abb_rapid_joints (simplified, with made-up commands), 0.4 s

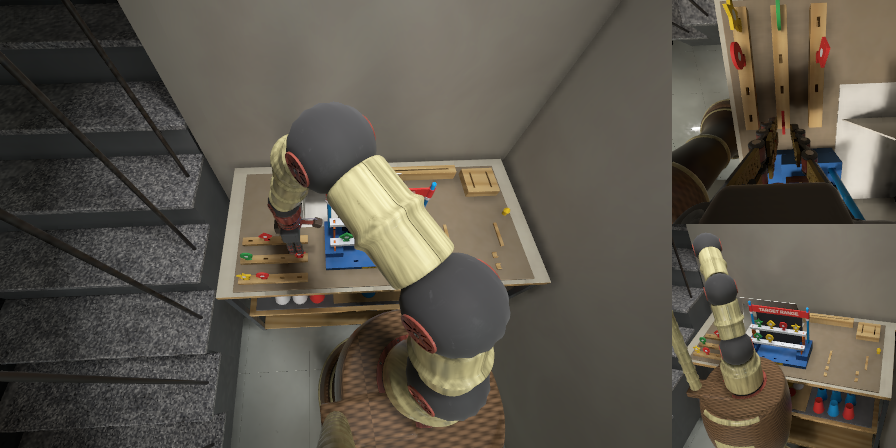R joints -30 21 43 92 0 23 -54, 473 258 120, 1 0 -100, 100 -9 1, 20. Torso joints 322. Base. Camera 42 186 1035, 48 -7 -88, -14 -99 0
MoveAbsJ [-30.3,21.4,42.8,92.0,-0.4,23.3,-54.3], v10, fine, tool0;
g_MoveTo 20.0;
Set_torso [322.4];
Set_base [0.0,0.0,0.0];

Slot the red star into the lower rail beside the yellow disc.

MoveAbsJ [-30.2,25.4,44.1,89.7,-0.6,20.4,-53.8], v100, fine, tool0;
Set_base [0.0,0.1,0.0];
